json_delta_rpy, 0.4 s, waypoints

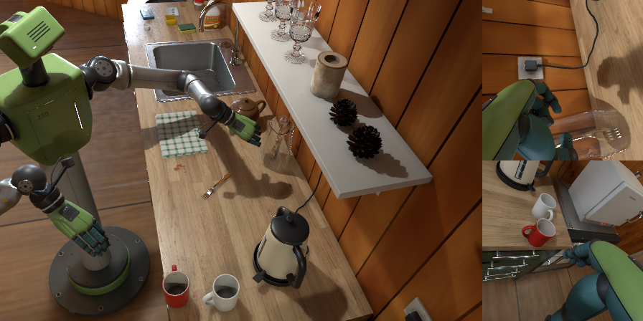R 513 -218 250, 1 0 -100, 97 22 1, 96, tips 15 -12 123, 21 106 124, 4 106 125, -13 107 122, -28 104 102. L 598 455 183, 15 66 -73, -98 17 -4, 18, tips 17 -24 107, 17 -70 108, 7 -43 74, -9 -40 66, -21 -39 59. Camera 1114 -465 1177, -36 59 -73, 80 59 9

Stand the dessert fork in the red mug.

{"right": {"position": {"x": -14.9, "y": -32.1, "z": 3.0}, "rotation": {"roll": -0.2, "pitch": 0.5, "yaw": -1.0}}, "left": {"position": {"x": -21.2, "y": -41.9, "z": -54.7}, "rotation": {"roll": -16.0, "pitch": 3.1, "yaw": 2.9}, "index": {"index_x": 0.0, "index_y": -0.1, "index_z": 0.0}, "middle": {"middle_x": 0.0, "middle_y": 0.0, "middle_z": 0.1}, "ring": {"ring_x": -0.1, "ring_y": 0.1, "ring_z": 0.0}, "little": {"little_x": 0.2, "little_y": 0.0, "little_z": 0.0}}}
